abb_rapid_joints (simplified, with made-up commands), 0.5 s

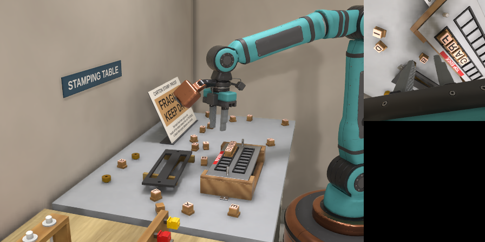R joints -18 -2 107 2 71 -25, 611 186 130, 4 5 -100, -67 74 1, 37. Camera 714 1428 527, 1 -96 -29, -100 -1 -1
MoveAbsJ [-17.9,-2.0,107.3,2.1,71.3,-25.1], v10, fine, tool0;
g_MoveTo 36.7;

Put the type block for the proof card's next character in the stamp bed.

MoveAbsJ [-6.6,-1.9,113.3,0.2,60.5,0.6], v300, fine, tool0;
